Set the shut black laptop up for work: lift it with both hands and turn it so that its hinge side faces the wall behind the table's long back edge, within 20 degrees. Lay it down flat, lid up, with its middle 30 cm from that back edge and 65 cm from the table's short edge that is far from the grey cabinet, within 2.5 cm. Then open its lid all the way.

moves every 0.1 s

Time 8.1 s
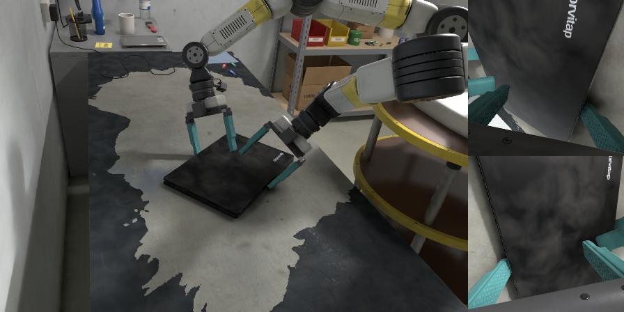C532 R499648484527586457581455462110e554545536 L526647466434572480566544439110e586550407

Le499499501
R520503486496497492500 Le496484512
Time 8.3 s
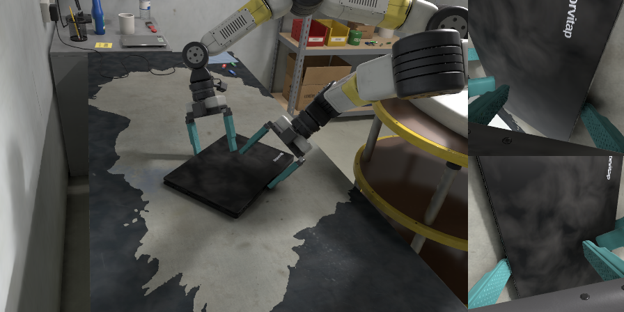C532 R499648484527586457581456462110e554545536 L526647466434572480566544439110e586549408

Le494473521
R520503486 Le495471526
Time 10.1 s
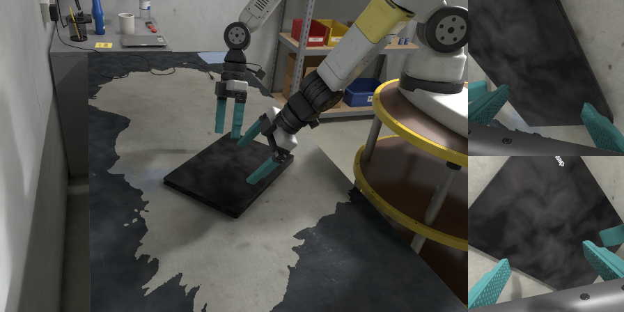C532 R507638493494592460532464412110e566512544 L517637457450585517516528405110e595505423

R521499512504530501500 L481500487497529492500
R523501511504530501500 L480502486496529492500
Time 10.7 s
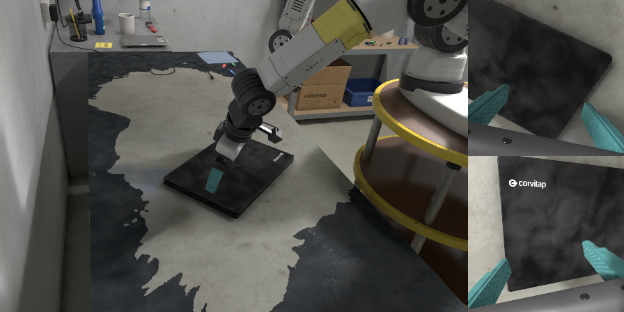C532 R523640501472594482468473409110e574496532 L502640448486594531457523413110e585521428

R520504506504522500500 L482504492498521494500
R514503503503515500500 L489502495498514496500
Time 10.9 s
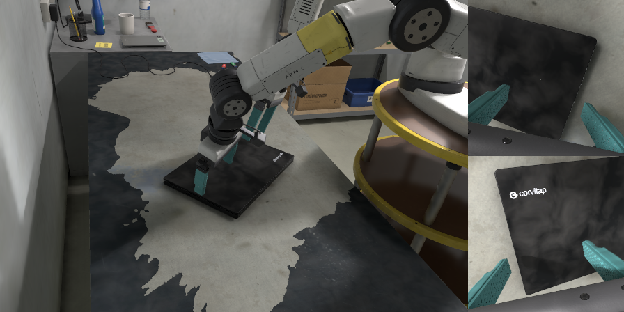C532 R527641502470595489455475414110e575494525 L499641446494595532446524419110e581532429

R507501501 L496500499
R503500500501501500500 L500499500500501500500
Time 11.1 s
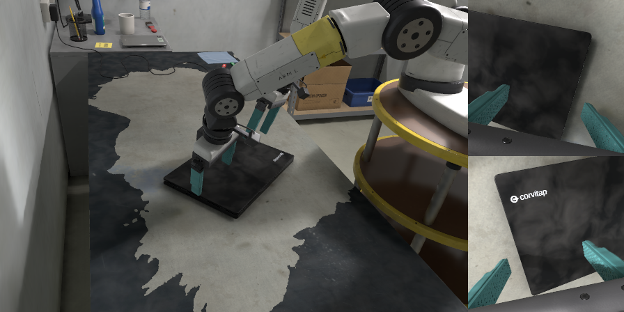C532 R527641502470595490452476416110e576494522 L498641446496595531444524421110e580537430

R501499500
hold
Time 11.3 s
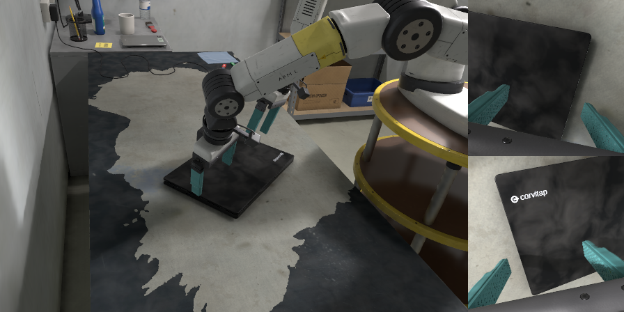C532 R528641502470595491452476416110e576494522 L498641446496595531444524421110e580537430

hold
hold
R501500498 L502498500
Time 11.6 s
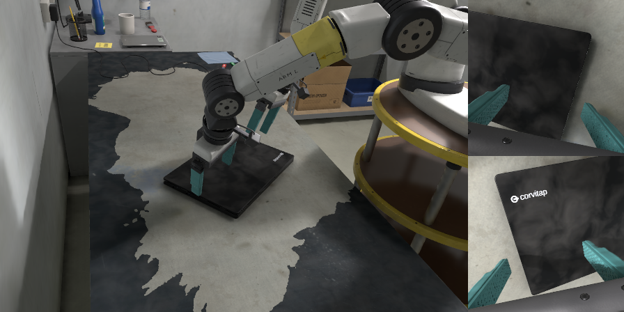C532 R527641502470595491452476415110e576494522 L498641446496595531444524421110e580537430

hold
L502498500
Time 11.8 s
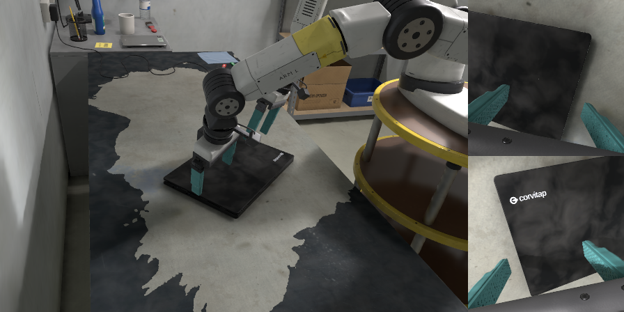C532 R528641501470595491452476415110e576494521 L498641446496595531444524421110e580537430

hold
hold
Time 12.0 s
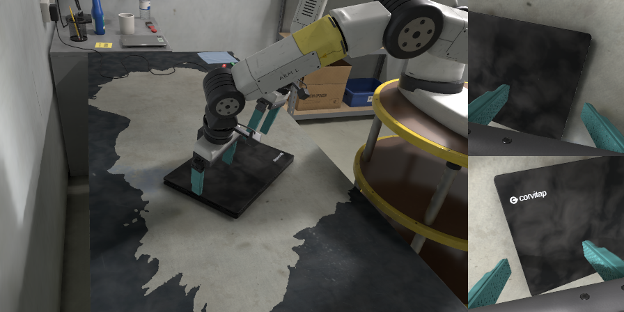C532 R528641501470595491452476415110e576494521 L498641446496595531444524421110e580536430

R499508499 L502508502
R498516499 L503517503
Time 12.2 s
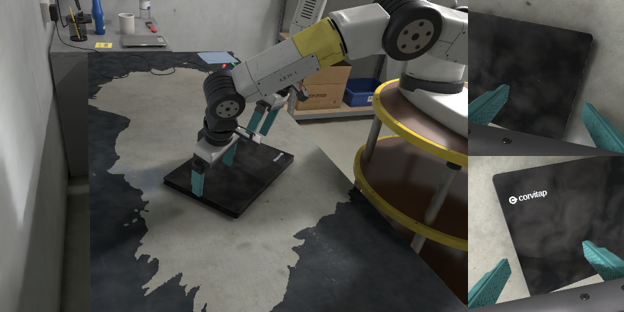C532 R527644501470595491452476415110e575495521 L499643447496595531444524421110e580537430

R498519498500499500500 L503521504
R499519497 L503520503500499501500
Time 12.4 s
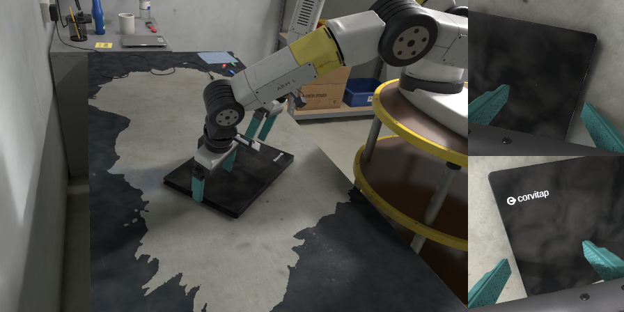C532 R526648501470595490453477415110e572499522 L499648447496595531444524421110e579540430

R498514497 L504515503
R498508495 L503508504
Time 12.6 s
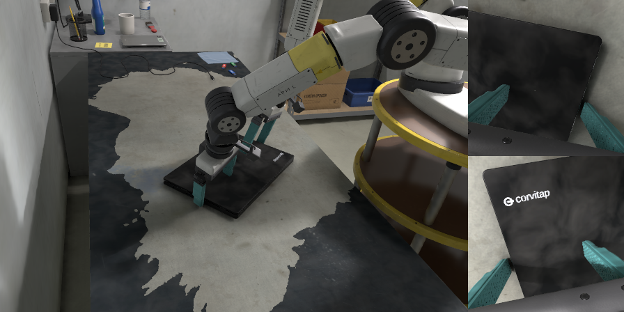C532 R526651500470595490453477415110e569502522 L499651448495595531444524420110e579542430

R498503493499500501500 L504503507501500499500
R497499492498499501500 L506502510502501499500
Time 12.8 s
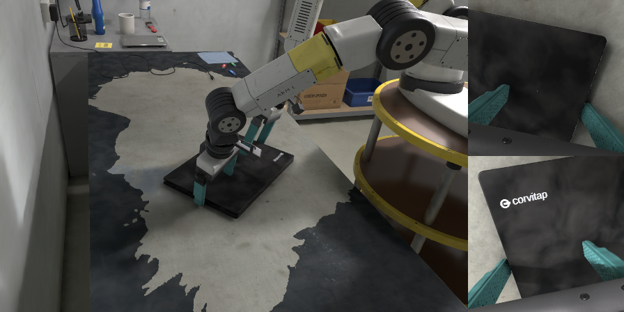C532 R525651499470595490453476415110e569503521 L500651449496595532444524420110e579542431

R495499489497499502500 L508503513503502498500
R493499487496498503500 L510504517504502497500
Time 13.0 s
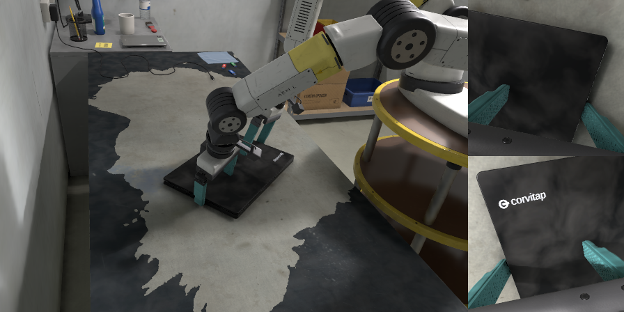C532 R525651499470595490453476415110e569503521 L500652449496595532444524421110e579542431

R492498484 L511503520505502496500
R491496483495498504500 L511502522506503496500
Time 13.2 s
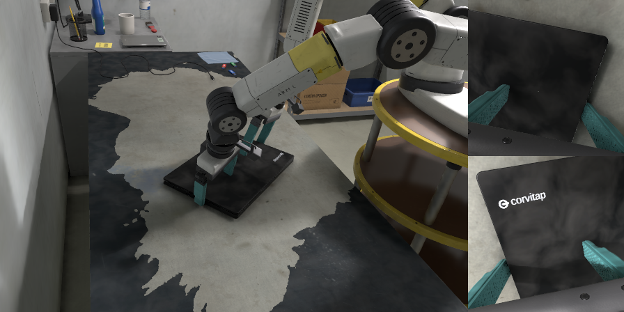C532 R525652499470595490453477415110e569503520 L500652449496595532444524420110e579541431

R491492483 L511498522
R491486483496497504500 L511492522
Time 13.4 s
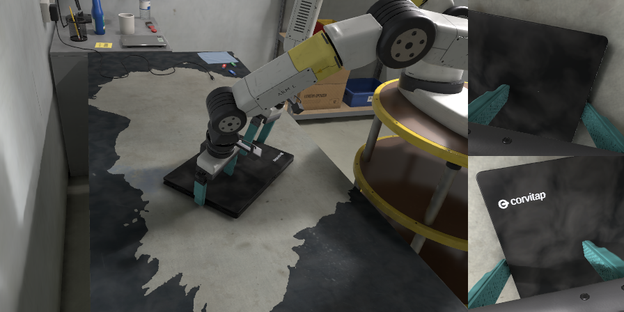C532 R525651499470595490453476415110e569503521 L500651449496595531444524421110e579541431

R492479483 L510485522505503497500
R492475482 L510479521
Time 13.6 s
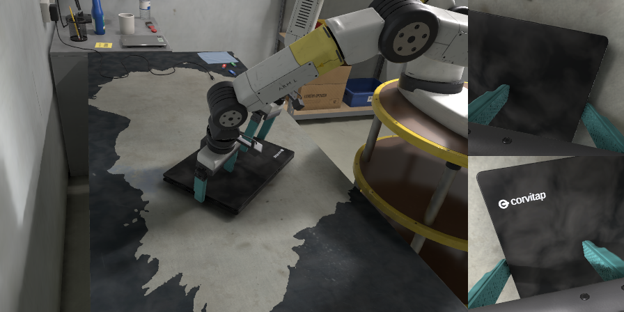C532 R525647499470595491453477415110e571500519 L500648449495595531444523420110e580538431

R492473483 L511476522
R492472483 L510475521
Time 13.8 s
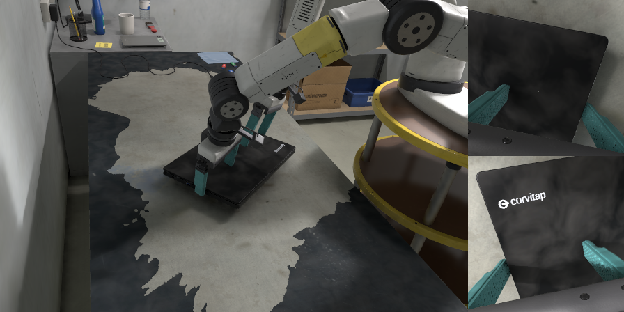C532 R525643499470595491453477415110e574496518 L500643449495595531444523420110e580535431

R492475483 L510479522
R492480483 L510485522
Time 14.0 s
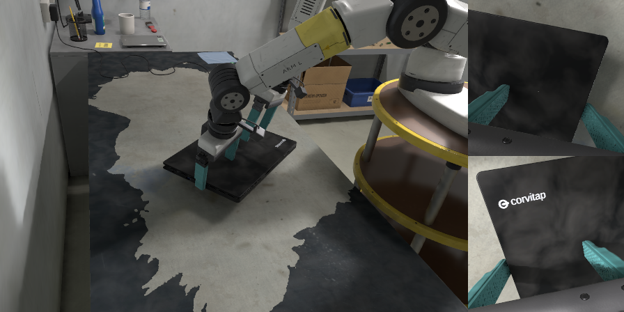C532 R525639499470595491453477415110e577493517 L500639449495595531444523420110e581532431

R492486483 L510492521
L510496521
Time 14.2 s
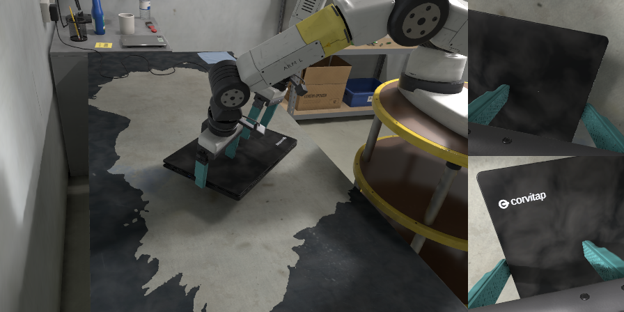C532 R525638499470595490453477415110e578492517 L500638449495595531444523420110e581531431

hold
hold
R488493483495495504500 L511497519506500496500
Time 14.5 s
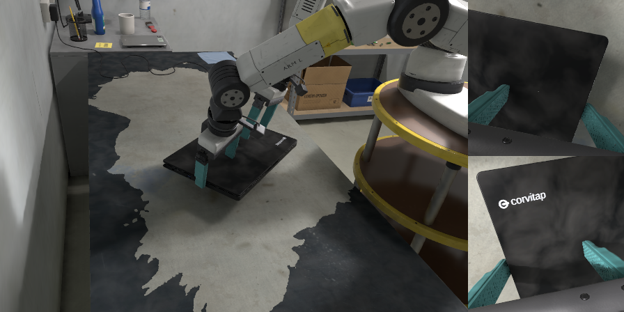C532 R525638499470595490453477415110e578492517 L500638449495595531444523420110e581531431

R483493482495491504500 L511497516506497496500
R478492481496488504500 L511496514507493497500e501498500
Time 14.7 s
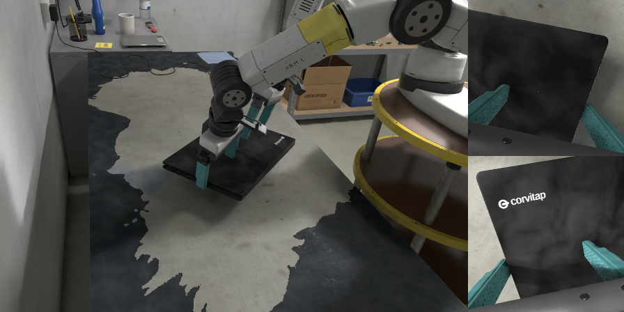C532 R523638499471595489457476413110e577492519 L500638448494595530448523418110e582529431

R475492479496485503500 L511496512507490497500e502495499
R472492476495482503500 L511495511506488497500
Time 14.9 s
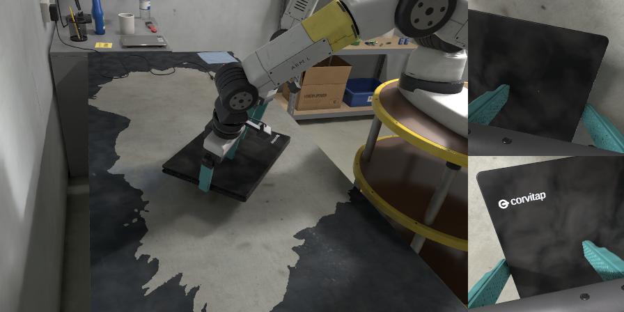C532 R519638498472595487465477409110e576493519 L501637446490595530456523413110e583526430

R471493475494481503500 L511496512506487497500
R471493474494481503500 L510496513506487498500
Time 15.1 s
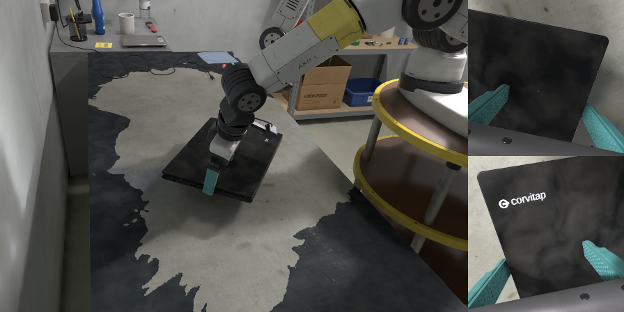C532 R513637497475595483477477406110e574496522 L502637443487595529467523408110e585523430

R473494472495481502500 L509496514506487498500
R474494470495481502500 L508496515507487498500
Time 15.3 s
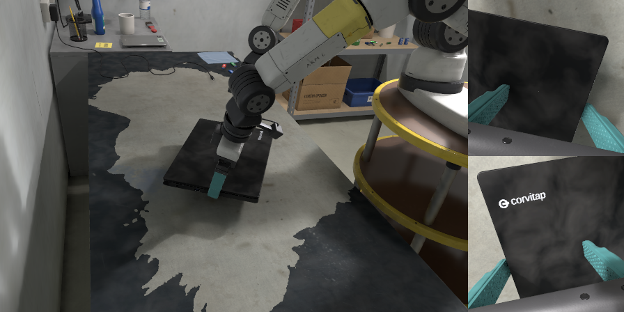C532 R507637496477595480489477403110e572499524 L503637440483595526479523405110e586519429

R475495468494481502500 L506496516507487499500
R476497467493481501500 L506497518506487499500
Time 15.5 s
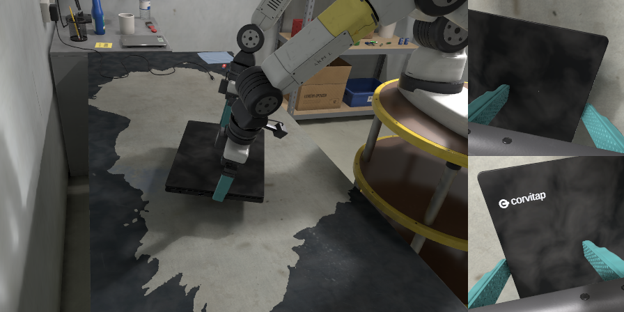C532 R501637494480595477502477403110e569503525 L504637438479595525491523403110e587517429

R477500466493481501500 L504499519506486500500
R479504465494481501500 L503503519507487500500
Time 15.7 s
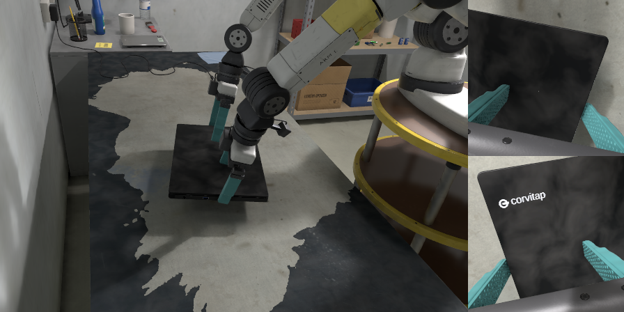C532 R495638492483595474514477404110e565509526 L506638437476595521504523403110e588514431

R482509463494482500500 L501507519507488500500
R488517465493485499500 L499515521506490501500
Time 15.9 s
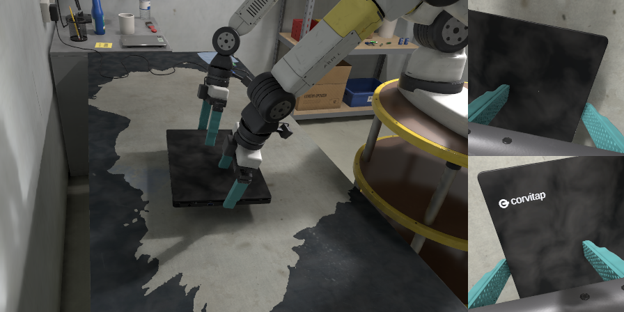C532 R490641489487595473526477406110e562516526 L507641436474595519516523404110e588514432

R495523469493489499500 L498521523506494501500
R502519472 L497516523
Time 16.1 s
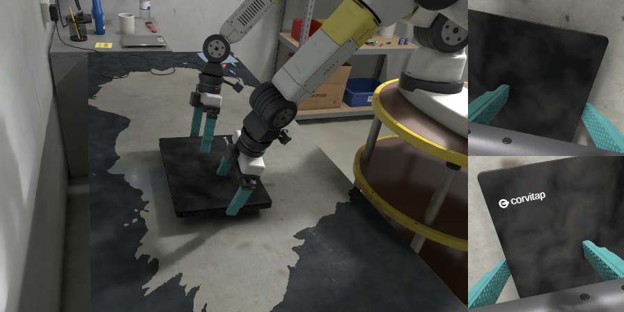C532 R486647487489595472533477408110e559523526 L507647436473595516523523405110e586517433

R507511474 L496508523
R509506476493498498500 L496505524507503502500
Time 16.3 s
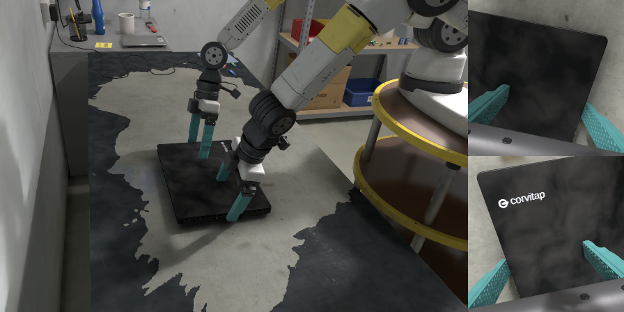C532 R486650487488595471534477409110e558526525 L507650435473595516524523406110e585519432

R510505476 L496505524
R510503476
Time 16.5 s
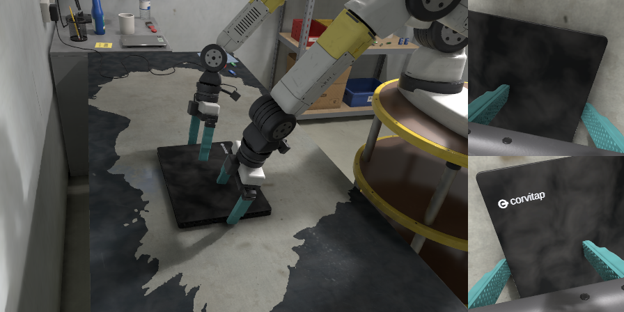C532 R486651487489595471534476409110e557527526 L508652435473595517524524406110e585520432

L495498524
hold
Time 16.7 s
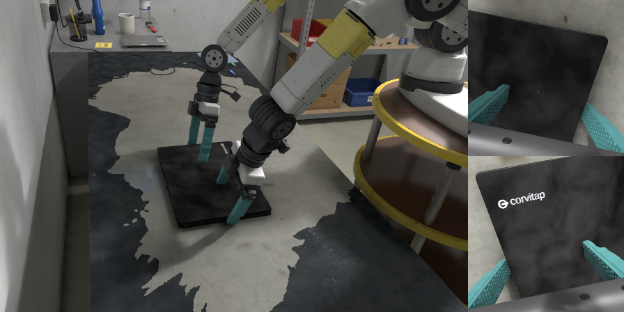C532 R486651487488595472534477409110e557527525 L508652435473595516525523406110e585521432

hold
R508501482494498498500 L496498519506503501500
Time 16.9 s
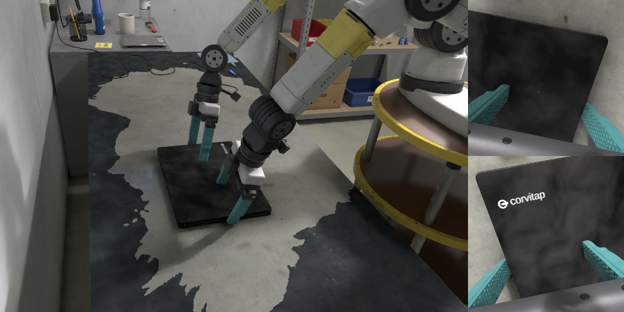C532 R486651487488595472534477409110e557527525 L508652435473595516525523406110e585521432

R506500487495499499500 L497498513504502501500
R503500494497499499500 L499498507503501501500
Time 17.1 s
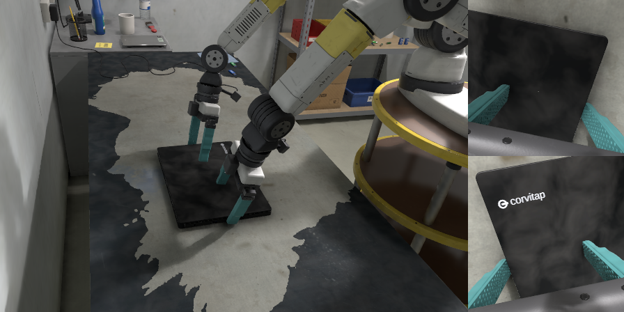C532 R486652487488595472534478409110e557527525 L508652435474595516525522406110e584521433

R502496500498500500500 L501496500502501501500
R506484502497503500500 L504487494
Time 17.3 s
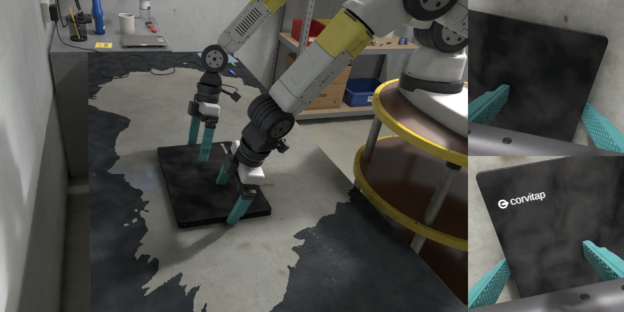C532 R486651487488595472534478409110e557527525 L508651435474595516525522406110e585521433

R512472501495507500492 L506477489501500501500
R519472497491515501500 L508476487
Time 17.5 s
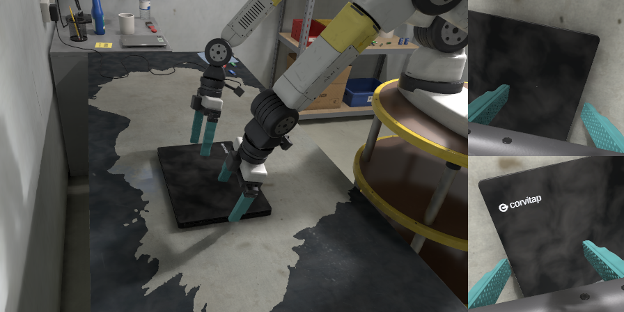C532 R488645487486594470529475408110e560520527 L509647433473595516525523406110e587517431

R524480492488523502470 L509480488
R528487490487527502500 L511483486
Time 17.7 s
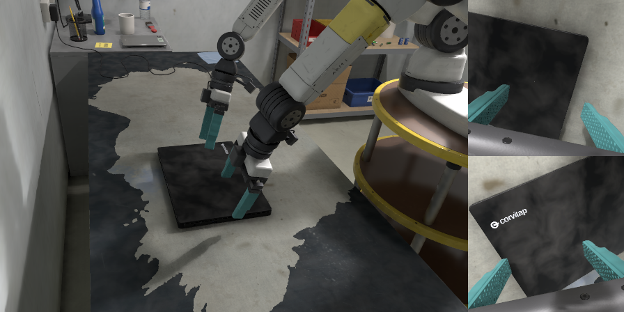C532 R493641486479591465513467407110e563514532 L511642431473595516525523406110e589513429

R531490487487527502460 L512483485
R534492486487527502460 L514483485
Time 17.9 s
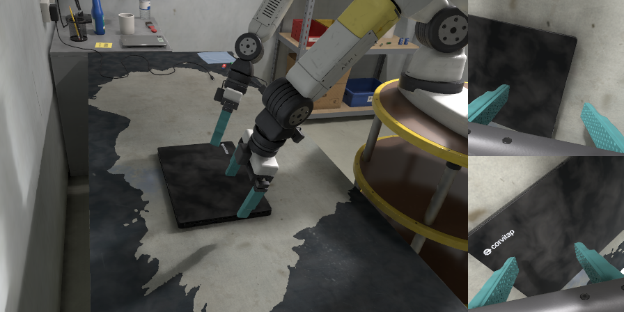C532 R500639483470587461494458409076e566509538 L513639427473595517525523406110e592509427

R535495485487527502460 L516484484
R535499484487527502477 L518484482
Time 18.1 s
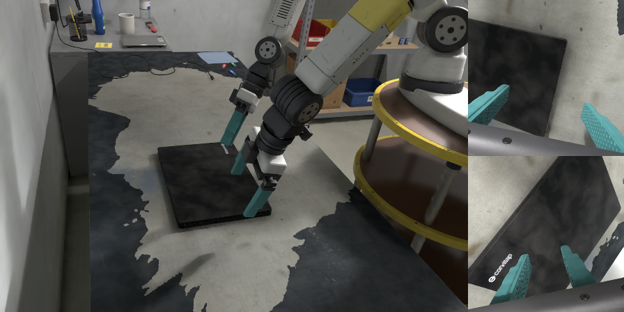C532 R508638480460583461476449417037e568510547 L517635424473595517525523406110e594506425

R534501483487527502493 L519484480
R532502483487527503500 L520485478
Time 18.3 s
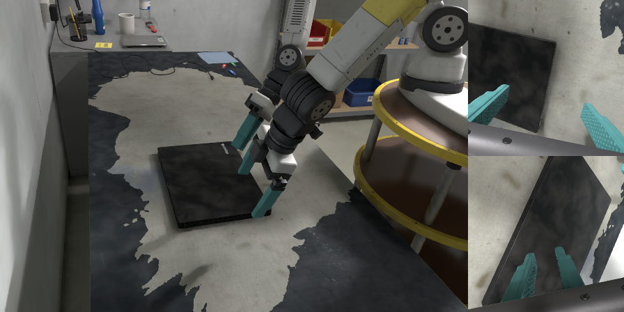C532 R515638476452579462461441429030e567516554 L521632419473595516525523406110e598502422

R529504483487528503500 L522486478
R524507483487528503500e482556502 L524487477
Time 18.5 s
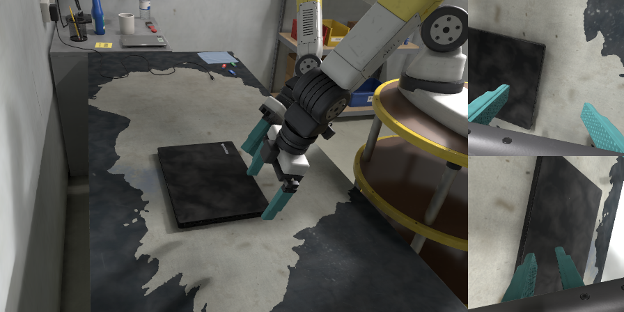C532 R522639473442574466448434445030e564526558 L525629415473595517525523406110e602499418

R519509484488526503500 L525488476
R512509486489523503500 L523490478
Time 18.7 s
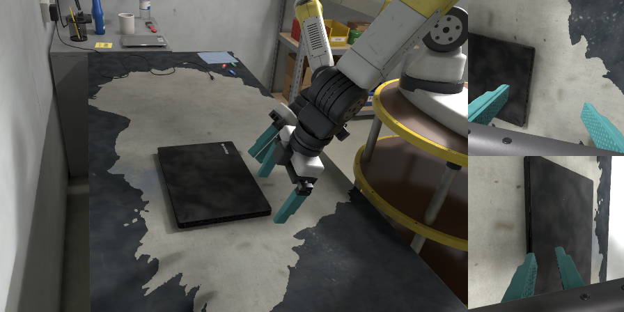C532 R526641469435570471440429463030e560538556 L531626409473595517525523406110e606496415

R506508489492518502500 L519492482
R503505495496510502500 L511495491
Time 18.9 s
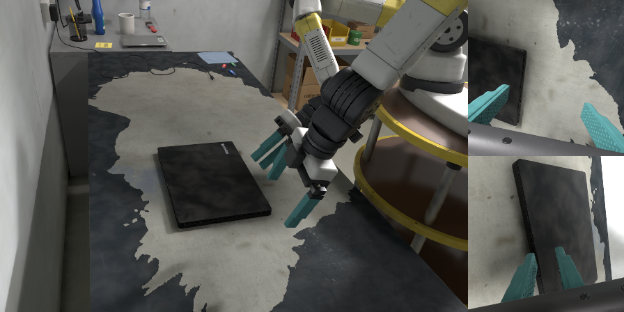C532 R527643467430568477436427477030e557546553 L535624405473595517525523406110e609494413

hold
hold
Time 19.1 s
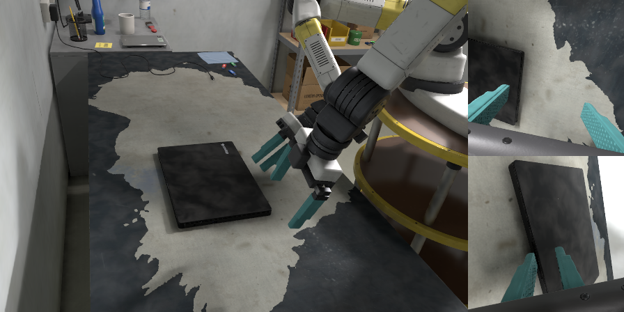C532 R528643467429567478436426480030e557548552 L536624405473595517525524406110e610493412

R500499500500500500500
hold
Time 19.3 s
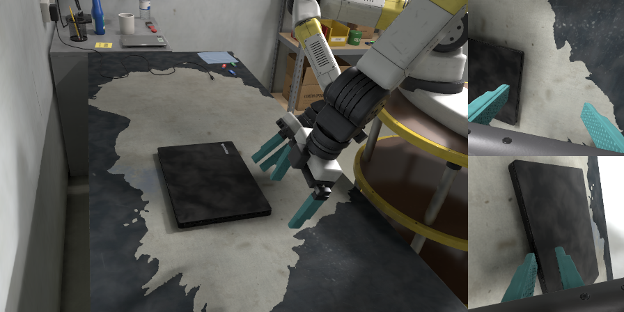C532 R528643466429567478436426480030e557548551 L536624405473595517525523406110e610493412

R501499500
L501499500
R500504500
